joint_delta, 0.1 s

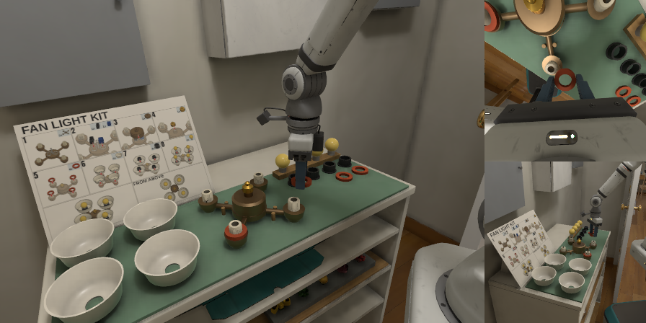R joints 26 15 128 0 37 140, 412 -170 103, 0 -1 -100, 25 -97 1, 43. Torso joints 491. Base. Camera 216 378 429, 49 -76 -43, -85 -52 -7

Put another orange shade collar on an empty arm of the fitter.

R460495512509495534499 B500500500
